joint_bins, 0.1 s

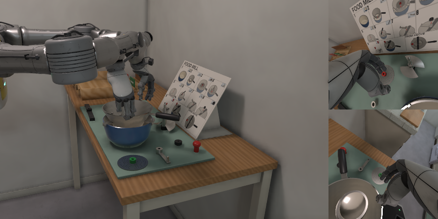R joints 74 77 -64 115 -95 95 -35, 519 -274 193, 11 43 -89, 4 -90 -43, 45, tips 14 20 134, 26 81 135, 7 81 136, -11 43 71. L joints 88 23 -70 66 -116 94 -84, 684 -34 150, -16 -14 -98, -77 -60 21, 44, tips 14 -21 134, 25 -81 135, 7 -81 135, -11 -43 71. Torso joints 743. Base. Camera 220 -1248 560, 40 85 -34, 91 -41 4

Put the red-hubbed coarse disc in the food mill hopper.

129 131 128 132 123 125 116 111 128 128 128 128 128 128 128 128 128 128 128 128 124 130 122 132 120 127 137 107 128 128 128 128 128 128 128 128 128 128 128 128 128 128 128 128
